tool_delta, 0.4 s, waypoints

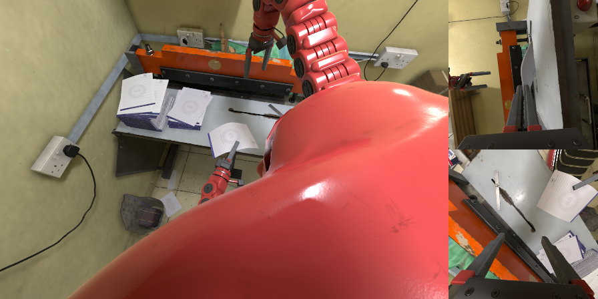R 125 474 577, 0 100 0, -83 0 -56, 80. L 54 656 340, 41 7 91, -3 100 -6, 2. Camera 734, 0 90 43, 100 0 0

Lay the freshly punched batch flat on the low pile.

R500500500500500500500 L429420544504462497498
